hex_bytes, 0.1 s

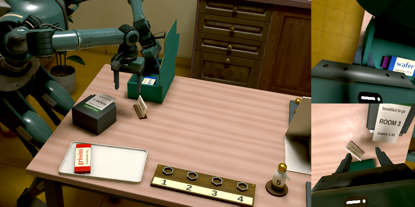R -67 857 1361, 0 100 -1, -97 0 24, 71. L 59 953 1663, 42 90 -11, -25 -1 -97, 9. Base. Camera 977, 2 56 83, 100 -4 0

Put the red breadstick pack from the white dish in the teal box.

92784480E80982B7A45B3800800800800800800FFF800800800
